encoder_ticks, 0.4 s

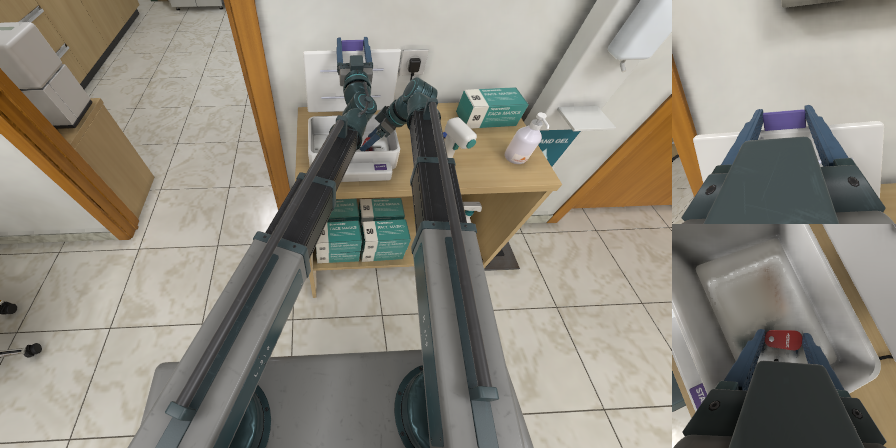R joints 6 138 141 29 -77 -71, 794 -141 885, 28 44 -85, 87 -50 3, 55. L joints -23 127 141 -117 -25 115, 901 -89 1135, 98 0 20, 0 -100 0, 60. Torso joints 600. Camera 34 -5 1539, 57 -3 -82, -5 -100 0
2121,138,141,2379,1177,1244,55,1788,127,141,711,1758,3358,60,600

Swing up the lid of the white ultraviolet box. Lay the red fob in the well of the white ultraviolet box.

2112,145,149,2339,1137,1246,72,1789,127,141,710,1756,3359,56,600
